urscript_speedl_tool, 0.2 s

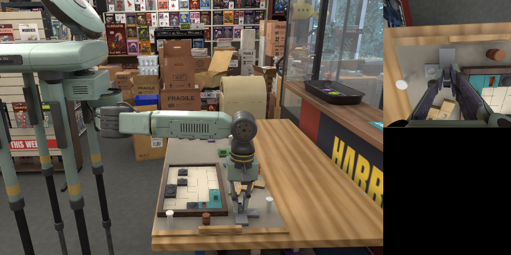R 132 505 727, 0 100 0, -100 0 3, 16. Base. Camera 550, -1 34 94, 100 2 0

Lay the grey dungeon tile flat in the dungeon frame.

speedl(in_tool([0.001, -0.001, 0.002, 0.00, 0.00, 0.00]), a=5)
rq_move(255)
set_base([0.000, 0.000, 0.00])
